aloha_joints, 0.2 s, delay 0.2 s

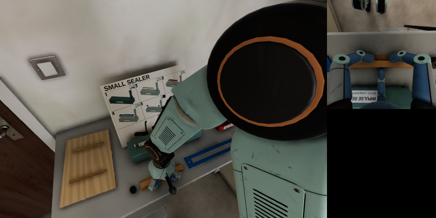R joints -23 13 139 -8 21 -36, 274 123 5, 0 0 -100, 40 92 0, 36, tips 0 -26 132, 22 13 132, -23 13 132. Torso joints 281. Base. Camera 50 186 635, 67 -21 -71, -30 -96 0
[-0.401, 0.229, 2.427, -0.142, 0.370, -0.631, 0.25, 0.000, -0.026, 0.132, 0.022, 0.013, 0.132, -0.023, 0.013, 0.132, 0.281, 0.000, 0.000, 0.000]

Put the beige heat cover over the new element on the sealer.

[-0.400, 0.248, 2.429, -0.150, 0.350, -0.624, 0.26, 0.000, -0.026, 0.132, 0.022, 0.012, 0.132, -0.023, 0.013, 0.132, 0.281, 0.000, 0.000, 0.000]
